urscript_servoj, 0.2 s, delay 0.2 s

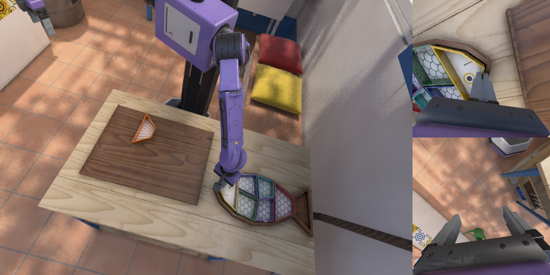R joints 150 4 -26 90 31 -72 -10, 506 -430 222, 0 0 -100, 0 100 0, 94. L joints 129 14 -37 94 36 -40 133, 440 559 47, 1 14 -99, -7 -99 -14, 3. Torso joints 676. Base. Camera 808 563 879, -49 -20 -85, -62 76 19
servoj([2.6135, 0.0720, -0.4591, 1.5755, 0.5384, -1.2530, -0.1819]) # right
rq_move(0) # right
servoj([2.2500, 0.2371, -0.6449, 1.6370, 0.6216, -0.6995, 2.3170]) # left
rq_move(246) # left
set_torso([0.676])
set_base([0.000, 0.000, 0.0000])

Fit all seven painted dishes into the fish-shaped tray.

servoj([2.2353, 0.2423, -0.6398, 1.6292, 0.6253, -0.6932, 2.3220]) # left
rq_move(184) # left
set_base([0.000, 0.000, -0.0003])
